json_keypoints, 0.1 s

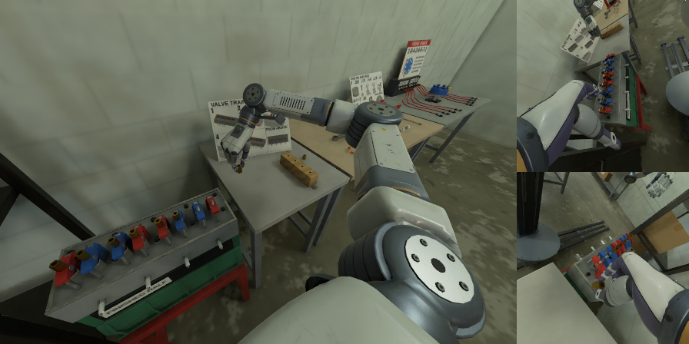R 509 -297 188, 4 3 -100, -22 98 2, 6, tips 15 31 124, 16 59 125, 7 45 63, -10 43 57, -22 42 51. L 410 285 320, 1 0 -100, -34 94 0, 96, tips 15 12 123, 21 -106 124, 4 -106 125, -13 -107 122, -28 -104 102. Base. Head -40 40. Camera 115 -54 550, 59 -49 -65, -64 -77 0
{"right": {"points": [504.1, -300.6, 307.7, 512.1, -309.3, 187.6, 506.5, -284.1, 188.2], "thumb": [15.2, 31.3, 124.0], "index": [16.0, 59.1, 125.4], "middle": [6.8, 45.2, 63.5], "ring": [-9.9, 42.6, 56.5], "little": [-21.5, 41.6, 51.5]}, "left": {"points": [408.8, 284.8, 440.0, 389.6, 339.0, 319.8, 429.5, 230.1, 320.2], "thumb": [15.0, 12.0, 123.1], "index": [21.1, -105.7, 124.2], "middle": [4.0, -106.2, 125.3], "ring": [-12.5, -106.9, 121.5], "little": [-28.1, -104.4, 102.2]}, "base": [0.0, 0.0, 0.000], "head": [-0.695, 0.701]}

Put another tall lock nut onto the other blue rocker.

{"right": {"points": [502.4, -274.4, 308.7, 511.9, -277.4, 188.7, 504.5, -258.9, 189.3], "thumb": [16.0, 38.0, 122.7], "index": [16.9, 51.6, 123.2], "middle": [6.7, 45.2, 62.7], "ring": [-10.0, 42.4, 56.5], "little": [-21.2, 41.6, 51.7]}, "left": {"points": [408.6, 285.0, 440.1, 389.5, 339.1, 319.8, 429.4, 230.2, 320.4]}, "base": [0.0, -0.2, 0.000]}
